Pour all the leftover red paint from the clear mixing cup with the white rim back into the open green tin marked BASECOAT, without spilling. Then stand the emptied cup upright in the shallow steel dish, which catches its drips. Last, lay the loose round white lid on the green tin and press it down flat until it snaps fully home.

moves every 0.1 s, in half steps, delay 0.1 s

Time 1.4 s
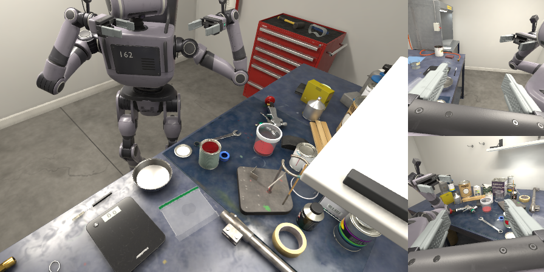C543 R432585486597507477478496403094e346641470 L498588506431507428429510570094e558651530

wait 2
L502498497502500501500
L507494490502500504500
L513492485505500506500e499498494
L517490478507498507500e500496490
L520488470509498508500e499494487
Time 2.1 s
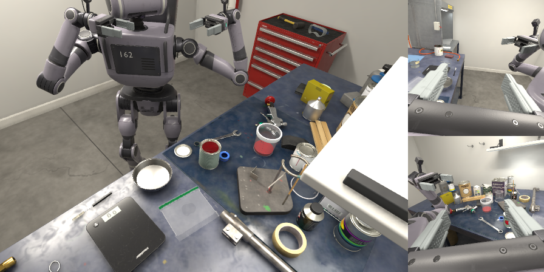C543 R432585486597507477478496403094e346641470 L500587504431507428428505570094e558651530

L523486462512496511500e501492488
L529486454515496513500e500492486
L533488445517496514500e498492484
L534492436519494515500e498492482
L535496427522490515500e498490482
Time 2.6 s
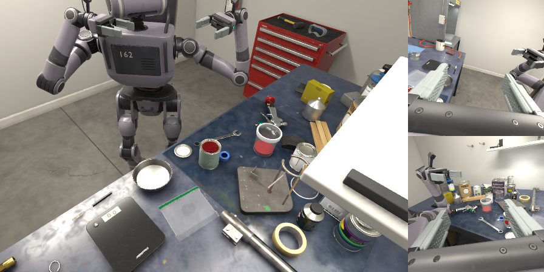C543 R432585486597507477478496403094e346641470 L508583491432509427427488567094e558649526

L537502417524488514500e498488482
L539512410528488512500e499488480
L539522403531486511500e499488480
L540530399534482511500e497486479
L541542397535480509500e496486478
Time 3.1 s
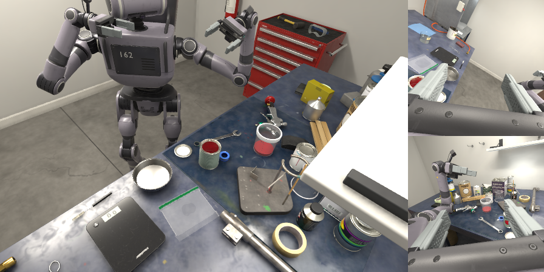C543 R432585485597507477478496403094e346641470 L518587467439521424423463552094e558646521

L541554397537478506500e498486482
L542566398539476503500e497484479
L545576402539474500500e496484478
L546584411538472497500e497486483
L549590420539472493500e497484483
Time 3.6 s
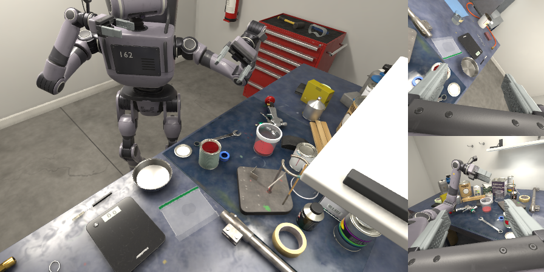C543 R432585486597507477478496403094e346641470 L530604440454547424417448518094e557642515

L553594432538470490500e497482483
L557596442538470487500e497484486
L560596454537470484500e498484489
L565592469536470483500e498484489
L567586480532470481500e498486492
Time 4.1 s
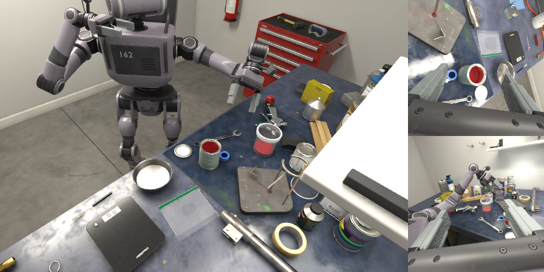C543 R432585485597507477478496403094e346641470 L545630424481576438412459477094e556638511

L566578489531472480500e497488491
L564568498528472480500e497490491
L563560504525476481500e499488494
L561552510522478481500e499490494
L556540514520480482500e499490494
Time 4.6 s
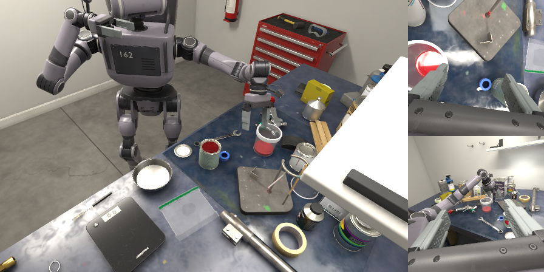C543 R432585485597507477478496403094e346641470 L563650423509591459416485448094e555634508

L549534514517482485500e499488497
L541526514513486487500
L533518512511490488500
L523512509508492491500
L514506505505494496500
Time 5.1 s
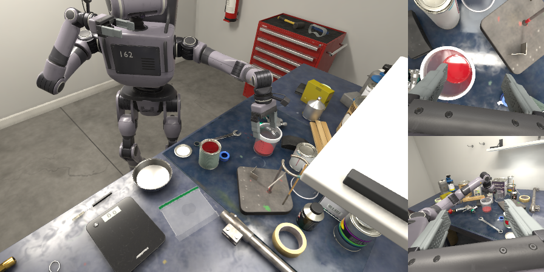C543 R432585486597507477478496403094e346641470 L574657426525593474423503436094e555632507

L508504503
hold
hold
L498500499498500499460
L500506500498500499460
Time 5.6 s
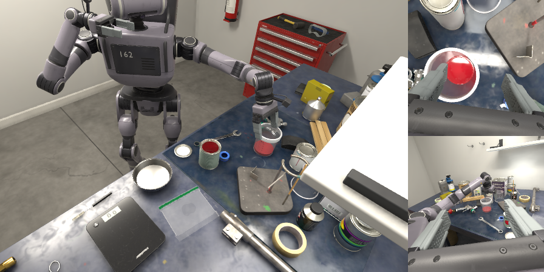C543 R432585486597507477478496403094e346641470 L576658427527593476425505434094e555632507

L500514500500500500460
L500524500
L497536501501500498460
L499546502501500498476
L500550500
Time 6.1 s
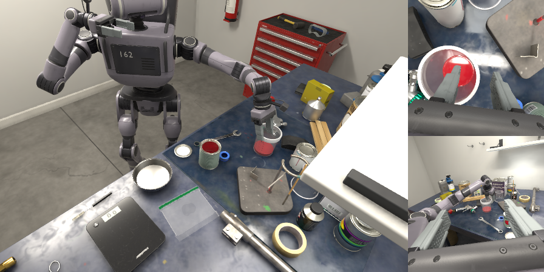C543 R432585486597507477478496403094e346641470 L576664427528593476425505434039e555634508

L500546500
L500540500
L500528500
L500518500
hold
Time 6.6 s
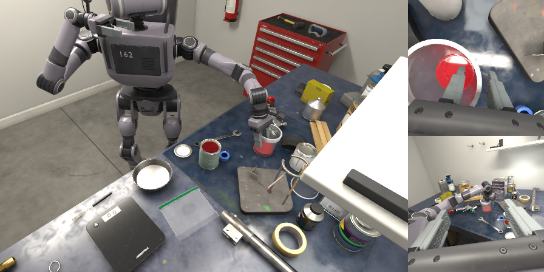C543 R432585486597507477478496403094e346641470 L576675427528593476425505434037e556637510

hold
L500500500500500500463
hold
hold
hold
hold
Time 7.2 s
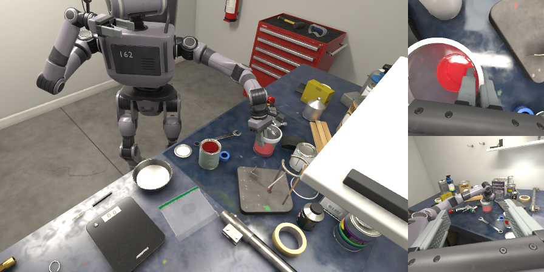C543 R432585486597507477478496403094e346641470 L576675427528593476425506434010e556638511

hold
hold
hold
L498494499
L497486498498500503500
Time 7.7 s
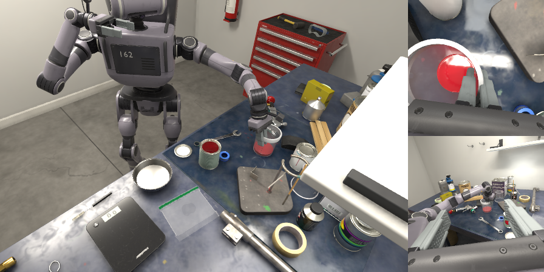C543 R432585486597507477478496403094e346641470 L576675427528593477425506435009e556638510

L491470496497502505500
L482456498497502508500
L468446493498504511500
L456442487497504515500
L444444483496506517500
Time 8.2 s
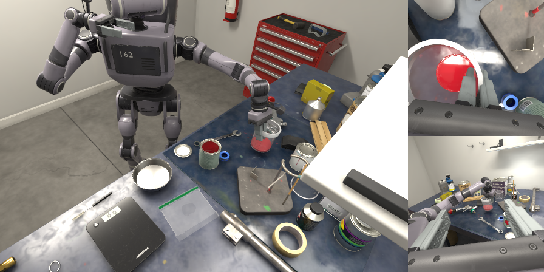C543 R432585486597507477478496403094e346641470 L570665426520594473423499436009e555635509

L435448482495506518500
L427454479495506521500
L424456477495506521500
L421456478497506519500
L421456478495506518500
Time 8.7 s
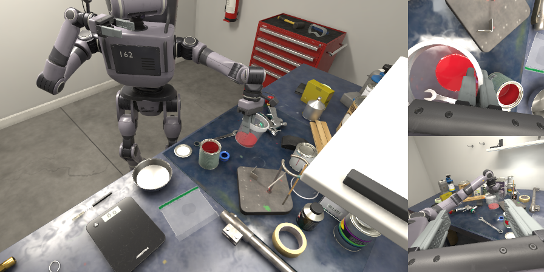C543 R432585485597507477478496403094e346641470 L552652420501595469422481440009e551633502

L421456478494506520500
L423458479495506521500
L423458479495506521500
L421456478494506520500
L421456478495504518500
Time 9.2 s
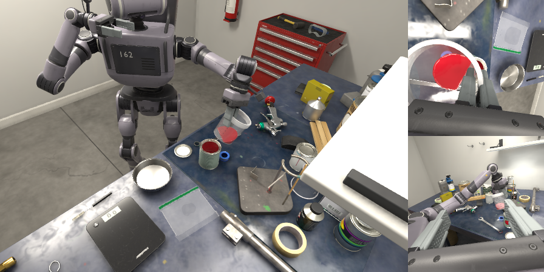C543 R432585485597507477478496403094e346641470 L530640414481592465424463446009e545630493

L423456479497504519500
L424464480495506521500
L427474479494506520500
L435494482494506520500
L441514484495506521500
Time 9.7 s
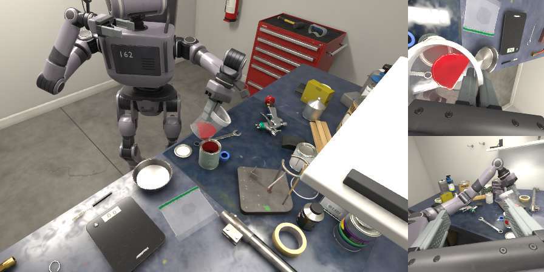C543 R432585486597507477478496403094e346641470 L509631408463584462430447452009e537628486

L450538485495506521500
L456552487495506518500
L465552491496504517500
L473544494497504512500
L482532495499502509500
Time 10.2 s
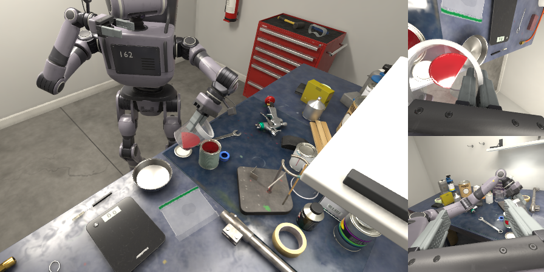C543 R432585485597507477478496403094e346641470 L497642405447575460438434457009e536638486

L489520498498502506500
L496508499
L500502500500500500500
hold
hold
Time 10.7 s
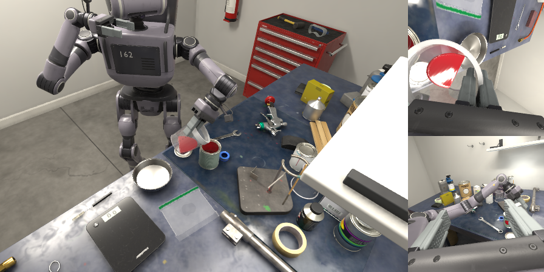C543 R432585486597507477478496403094e346641470 L495646404444573460440431458009e535642487

L502498501499500504500
L503498499499500509500
L506496499499500516500
L507496500500500522500
L511496502498500525500
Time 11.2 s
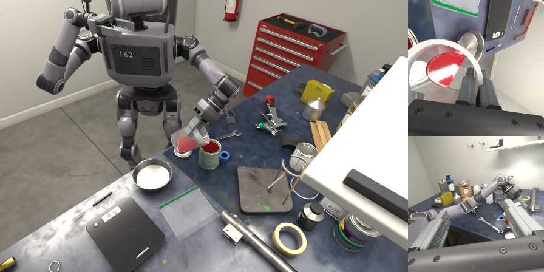C543 R432585485597507477478496403094e346641470 L496645404438567460447426459009e536644488

L512494501495500528500
L512494501497502529500
L513494502498502528500
L513496502498500525500
L512496501497500522500
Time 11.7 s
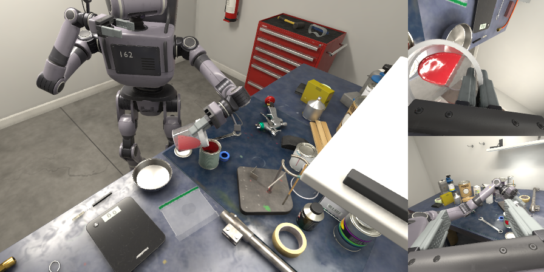C543 R432585485597507477478496403094e346641470 L499644404423548458467414461009e537649491

L509496501498500518500
L509496501497500515500
L511494502499500516500
L511494502499500516500
L509496501499500516500
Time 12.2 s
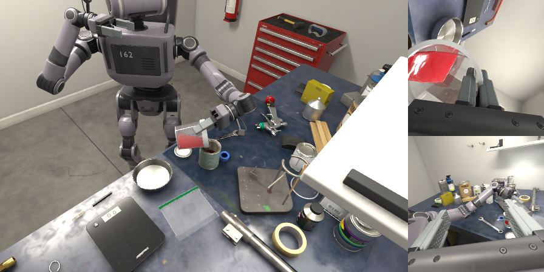C543 R432585486597507477478496403094e346641470 L502643405416534457482409463009e537652493

L509496501499500516500
L511496502499500516500
L512494501497500515500
L512494501496500517500
L513494502498500518500
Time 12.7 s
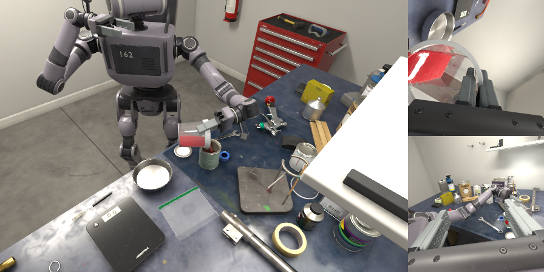C543 R432585486597507477478496403094e346641470 L505642405412520457496406465009e537655494

L515496503498500518500
L515494503498502518500
L516494501498502521500
L519494501497500522500
L522496503498500525500
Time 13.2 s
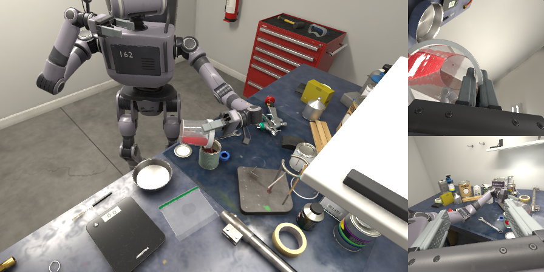C543 R432585486597507477478496403094e346641470 L509641405410503457512406467009e536657494

L524496504498500525500
L521496502497500522500
L518496502498500518500
L513498502498500513500
L507500500499500509500
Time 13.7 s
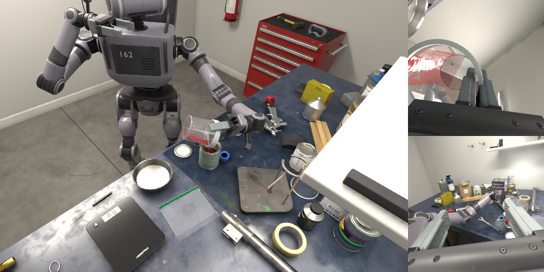C543 R432585485597507477478496403094e346641470 L515640406411484457531410470009e534659494

hold
L500498500
hold
hold
hold
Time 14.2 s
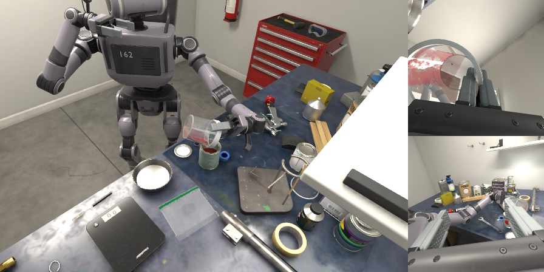C543 R432585486597507477478496403094e346641470 L516639406412482457533411470009e533660494

hold
hold
hold
hold
hold
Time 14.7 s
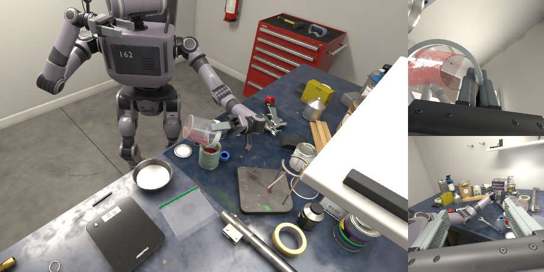C543 R432585486597507477478496403094e346641470 L516639406412482457533411470009e533660494

hold
hold
hold
hold
hold
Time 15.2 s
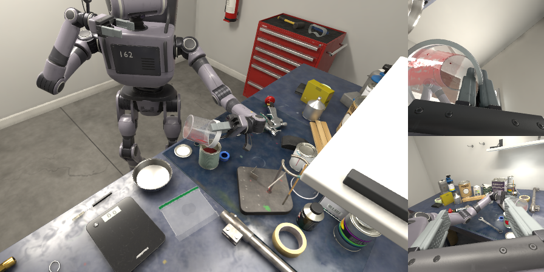C543 R432585486597507477478496403094e346641470 L516639406412482457533411470009e533660494

hold
hold
hold
hold
hold
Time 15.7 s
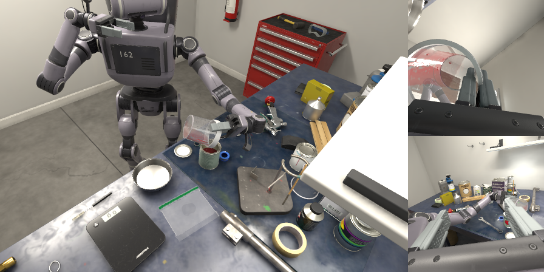C543 R432585486597507477478496403094e346641470 L516639406412482457533411470009e533660494

hold
hold
hold
hold
hold
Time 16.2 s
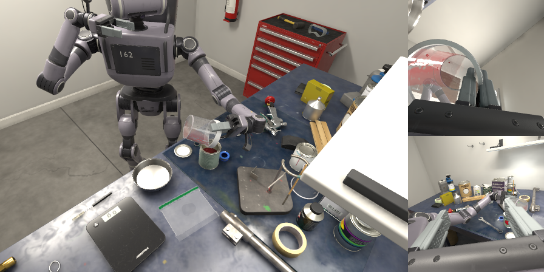C543 R432585486597507477478496403094e346641470 L516639406412482457533411470009e533660494

hold
hold
hold
hold
hold
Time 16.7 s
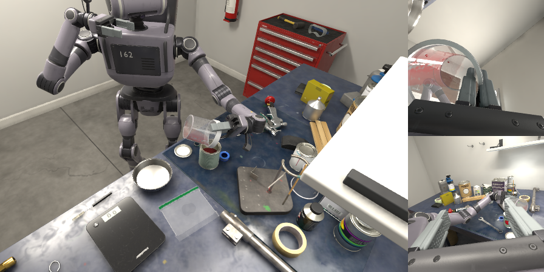C543 R432585486597507477478496403094e346641470 L516639406412482457533411470009e533660494

hold
hold
hold
hold
hold
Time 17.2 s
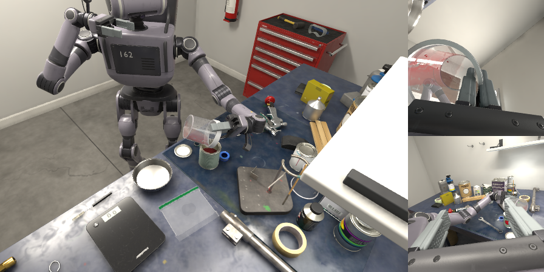C543 R432585486597507477478496403094e346641470 L516639406412482457533411470009e533660494

L497502501501500496500
L491502499501500491500
L484504499501500484500
L478504497504500476500
L473508496504500469500
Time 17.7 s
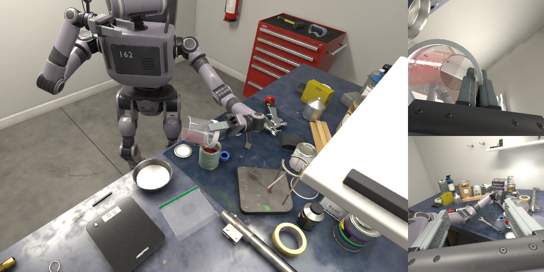C543 R432585486597507477478496403094e346641470 L513640406410491457525408469009e534659494

L469508496504500466500
L468508498505498465500e507490497
L471508497505498465500
L472508498505500465500
L475506498505500465500
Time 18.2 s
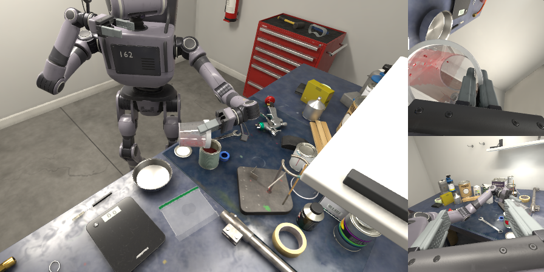C543 R432585486597507477478496403094e346641470 L505642405412521457495407465009e536656494

L475506498503500463500
L473506496503502463500
L470506491500506464500
L463506490498508464500
L456510487496510466500
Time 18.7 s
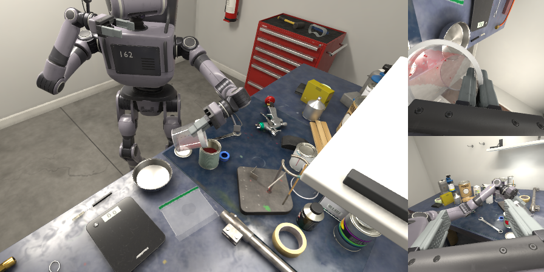C543 R432585486597507477478496403094e346641470 L497644403424551460462415464009e537649490

L451512486495512468500
L449512482492514468500
L449512482492516468500
L451512484494516467500
L451512484494514467500
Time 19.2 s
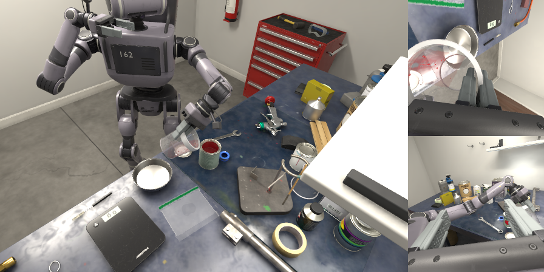C543 R432585486597507477478496403094e346641470 L484647399438570466434429475009e529642482

L451510484494514467500
L451510484494514467500
L451510484492514468500
L452510482492514468500
L452510482494514467500
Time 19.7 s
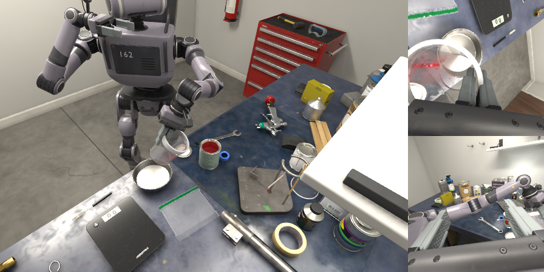C543 R432585486597507477478496403094e346641470 L470651395457585468413452490009e517634474

L450510481494514467500
L452512482492516468500
L456516482492516468500
L462524484491514467500
L468530486492514468500
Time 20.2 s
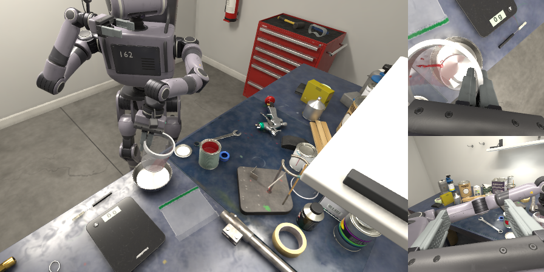C543 R432585486597507477478496403094e346641470 L457654390480592467402481506009e501626469

L478536490494512469500
L487534491495510475500
L492526494495508482500
L495516497498506489500
L497508498
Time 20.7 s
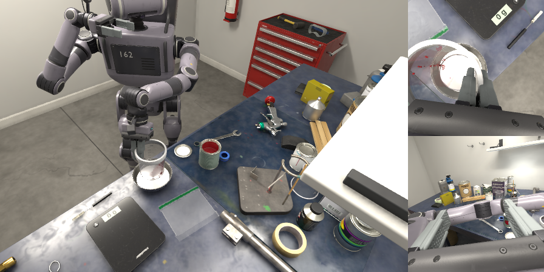C543 R432585486597507477478496403094e346641470 L453663387499593464401505516009e490625468

hold
hold
hold
hold
hold
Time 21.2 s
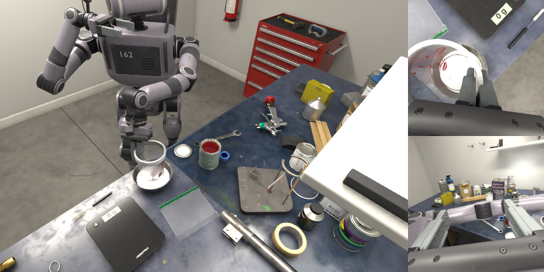C543 R432585486597507477478496403094e346641470 L452663387499593464402506517009e488625468

hold
hold
hold
hold
hold
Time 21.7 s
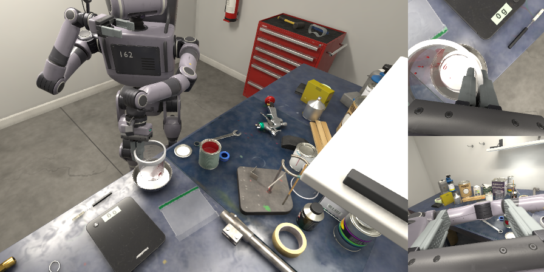C543 R432585486597507477478496403094e346641470 L452663387499593464402506517009e488625468

hold
hold
hold
hold
hold
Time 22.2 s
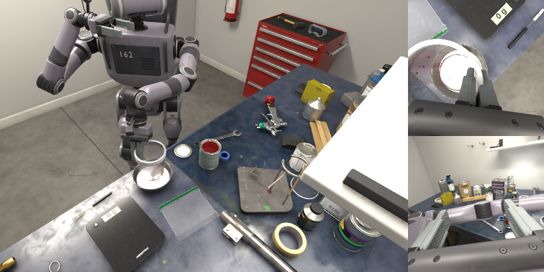C543 R432585486597507477478496403094e346641470 L452663387499593464402506517009e488625468

hold
hold
L499502502
L499506502
L497508501498500499500
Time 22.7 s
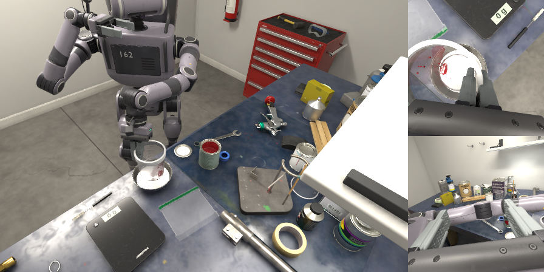C543 R432585486597507477478496403094e346641470 L452664387499593464402506517009e488625468

L496510502
L496510502
L499512502
L499510502
L500510500
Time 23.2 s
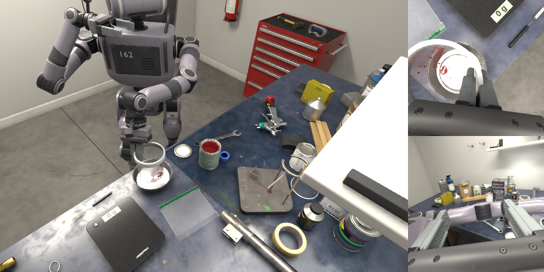C543 R432585486597507477478496403094e346641470 L452667388499593463402506517009e489627468

L500510500
L500512500
L500512500
L500510500
L500510500
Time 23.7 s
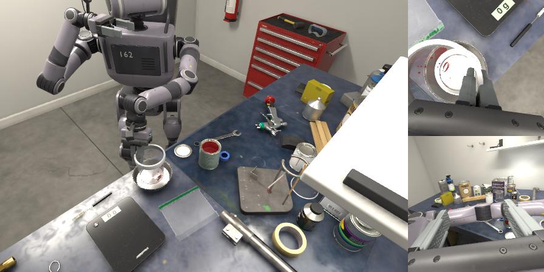C543 R432585486597507477478496403094e346641470 L452670388499593463402506517009e489629468

L500510500
L500510500
L500510500
L500512500
L500512500
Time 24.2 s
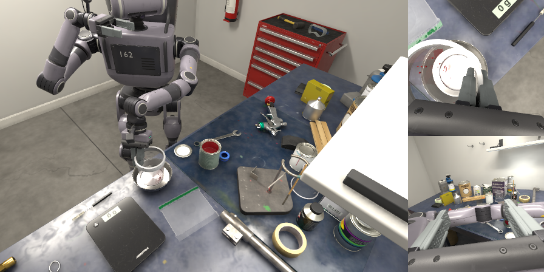C543 R432585486597507477478496403094e346641470 L451672388499593463402506517009e490630468

L500510500
L500510500
L500500500
hold
hold
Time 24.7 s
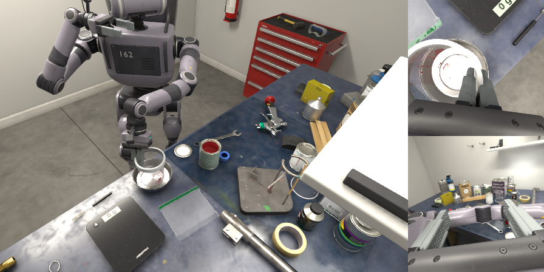C543 R432585486597507477478496403094e346641470 L451673388500593463402507517009e489631468

L500500500
hold
hold
hold
hold
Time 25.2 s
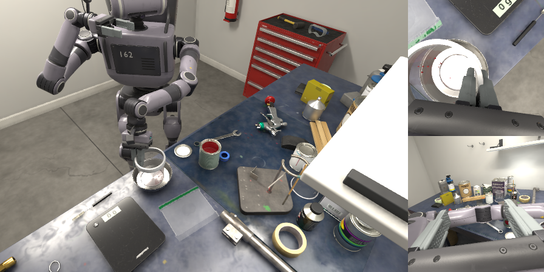C543 R432585486597507477478496403094e346641470 L452673388500593463402506517009e490631468

hold
hold
L500500500500500500523
hold
hold
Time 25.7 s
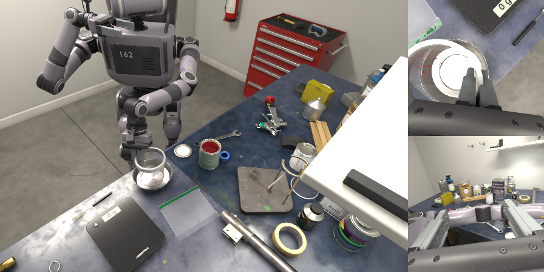C543 R432585486597507477478496403094e346641470 L452673388500593463402506517009e490631468

hold
hold
hold
hold
hold
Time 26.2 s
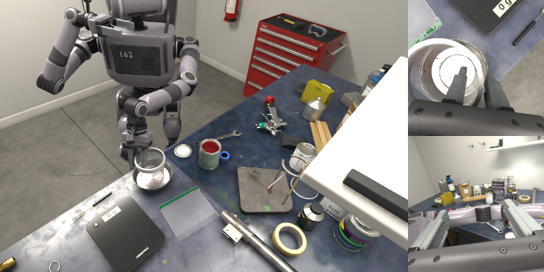C543 R432585486597507477478496403094e346641470 L451673388500593463402506517032e490631468

hold
hold
hold
hold
hold
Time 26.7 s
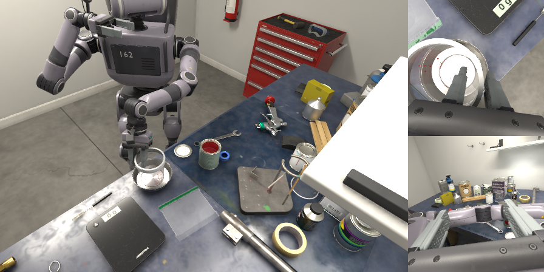C543 R432585486597507477478496403094e346641470 L452673388500593463402506517032e490631468

hold
L500490500
L500476500
L500452500
L501434503500500500540
